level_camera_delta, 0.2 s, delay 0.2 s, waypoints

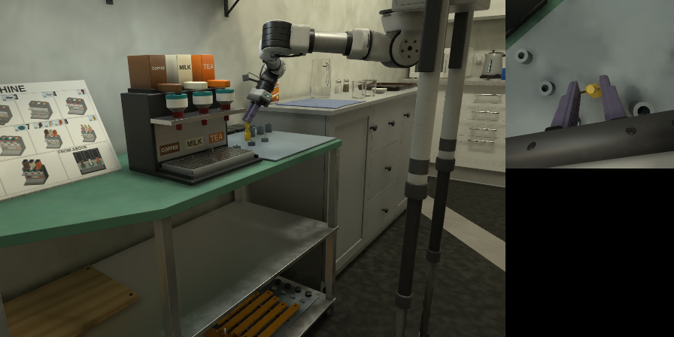R -27 210 1451, -51 83 -23, -40 0 92, 26. Base. Camera 1103, -1 27 96, 100 3 0

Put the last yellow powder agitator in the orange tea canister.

R500500500500501500474 B500500500
